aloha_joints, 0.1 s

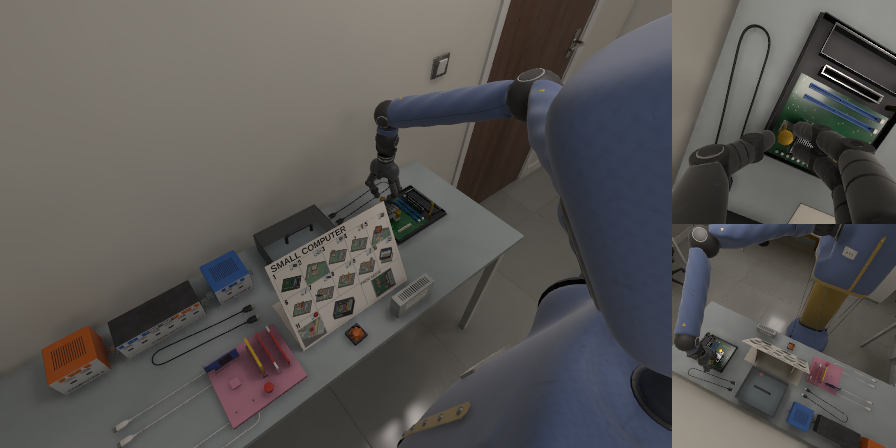R joints 84 52 -111 70 -64 5 -89, 820 -597 81, -1 -1 -100, -95 -31 1, 23, tips 0 -23 177, 15 22 178, -15 22 178. Torso joints 854. Base. Camera 135 196 1065, 52 -42 -74, -65 -76 -3
[1.467, 0.915, -1.945, 1.223, -1.123, 0.079, -1.548, 0.15, 0.000, -0.023, 0.177, 0.015, 0.022, 0.178, -0.015, 0.022, 0.178, 0.854, 0.000, 0.000, 0.000]

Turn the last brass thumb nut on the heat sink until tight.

[1.506, 0.909, -2.018, 1.237, -1.087, 0.106, -1.966, 0.15, 0.000, -0.023, 0.176, 0.015, 0.022, 0.178, -0.015, 0.022, 0.178, 0.854, 0.000, 0.000, 0.000]
